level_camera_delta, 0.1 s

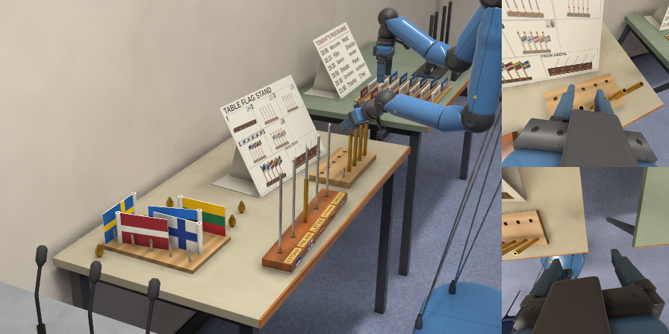R 506 832 2765, 0 100 0, 39 0 92, 94. L 334 910 2432, -43 61 66, 84 0 54, 40. Base. Camera 1865, 0 40 92, 100 1 0

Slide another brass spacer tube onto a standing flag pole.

R500500500 L499500499 B500500500
